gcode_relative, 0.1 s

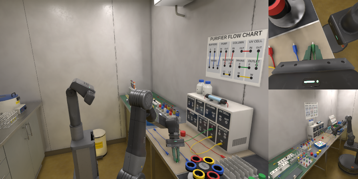R 380 83 15, -14 -48 -86, -96 29 0, 13. Base. Camera -92 -683 683, 26 94 -23, 96 -28 -4

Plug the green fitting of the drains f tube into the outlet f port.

G91 G1 X0.0 Y0.0 Z9.0 A0.0 B0.0 C0.0 S0.0
